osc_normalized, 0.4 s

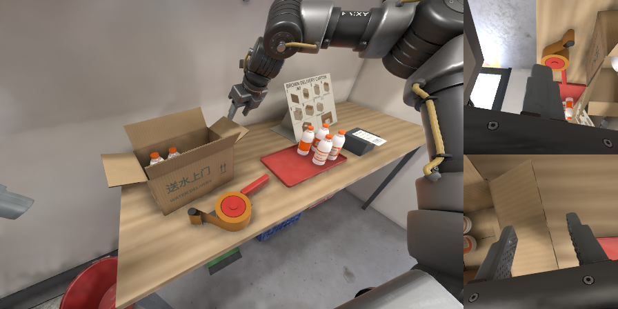R 636 -205 232, 48 16 -86, 32 -95 0, 56. L 319 192 299, -1 -50 -87, 100 -1 0, 0. Base. Head -17 38. Camera 133 -25 466, 76 -23 -61, -30 -96 0

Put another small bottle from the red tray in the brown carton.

[-0.014, -0.759, -0.102, 0.009, -0.064, -0.252, -0.01, 0.000, 0.000, 0.000, 0.000, 0.000, 0.000, 1.00, 0.000, 0.000, 0.000, 0.000, 0.000]
